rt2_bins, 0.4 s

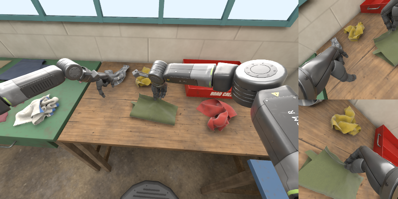R 563 7 862, -24 3 -97, 96 -13 -24, 0, tips 14 41 125, 21 51 126, 4 50 126, -13 47 121, -27 49 109. L 563 267 904, -6 -17 -98, -95 32 0, 47, tips 15 -5 125, 15 -89 126, 6 -44 75, -10 -40 66, -21 -39 60. Base. Head 4 46. Camera 95 8 1377, 66 5 -75, 7 -100 0

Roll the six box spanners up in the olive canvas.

0 115 130 149 124 95 128 255 128 128 128 128 128 128 128 128 128 128 128 128 128 128 128 135 112 124 127 138 130 159 129 120 128 128 137 128 128 128 126 128 128 126 128 128 127 128 128 128 128 128
